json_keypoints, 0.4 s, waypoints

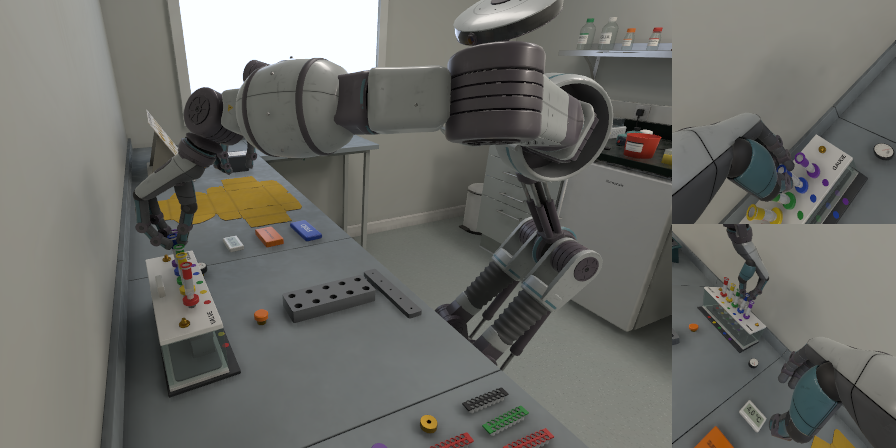R 799 -101 245, 0 0 -100, 82 57 0, 52, tips 21 22 153, 33 94 154, 9 95 154. L 900 274 207, -4 2 -100, -100 0 4, 3, tips 21 -46 153, 34 -69 155, 9 -70 154. Base. Camera 704 1020 544, -15 -90 -40, -99 16 1
{"right": {"points": [799.2, -101.4, 365.3, 769.7, -121.9, 245.3, 828.6, -80.6, 245.3], "thumb": [21.2, 21.8, 153.0], "index": [33.4, 93.6, 154.3], "middle": [9.2, 94.7, 154.3]}, "left": {"points": [904.5, 270.5, 326.5, 888.3, 273.5, 207.1, 911.2, 273.5, 206.2], "thumb": [20.6, -46.0, 153.4], "index": [33.8, -68.7, 154.9], "middle": [8.5, -70.0, 154.3]}, "base": [0.0, 0.0, 0.000]}

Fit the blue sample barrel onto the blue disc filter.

{"right": {"points": [799.5, -101.4, 365.1, 770.1, -121.8, 245.1, 828.8, -80.7, 245.1], "thumb": [21.4, 21.9, 152.9], "index": [33.4, 93.7, 154.7], "middle": [9.2, 93.9, 153.9]}, "left": {"points": [904.7, 270.6, 325.2, 887.5, 273.6, 205.9, 912.3, 273.6, 204.8], "thumb": [20.6, -45.0, 153.4], "index": [33.8, -70.3, 154.9], "middle": [8.5, -71.1, 154.3]}}
